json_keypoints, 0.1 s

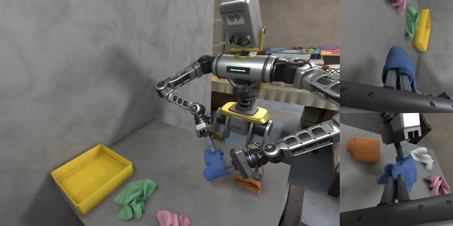R 413 48 139, 41 68 -61, 79 6 61, 7. L 470 109 104, 44 -73 -52, 3 -56 83, 4. Base. Camera 943 330 637, -63 -63 -45, -68 73 -8
{"right": {"points": [363.6, -33.6, 212.1, 402.3, 47.1, 131.0, 424.0, 48.7, 147.6]}, "left": {"points": [417.3, 196.8, 166.3, 470.8, 102.2, 114.1, 470.0, 115.7, 94.3]}, "base": [0.0, 0.0, 0.000]}

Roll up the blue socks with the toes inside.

{"right": {"points": [367.7, -32.5, 206.0, 407.4, 49.0, 126.2, 428.2, 50.3, 142.2]}, "left": {"points": [417.0, 196.5, 166.9, 473.6, 103.5, 115.1, 467.2, 114.4, 94.3]}}
